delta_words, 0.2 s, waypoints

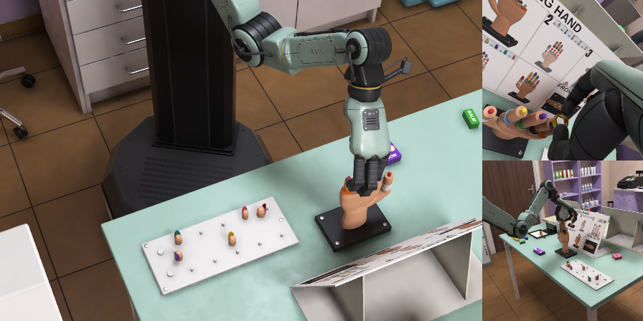R 262 1315 1002, -16 98 9, 20 12 -97, 38, tips 23 37 128, 24 73 130, 6 115 144, -16 104 137. Base. Camera 1562, 1 79 61, 100 -1 0

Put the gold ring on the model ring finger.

R down 11 tipaway 0 close 15t501505498i501496498m500500500r500499500
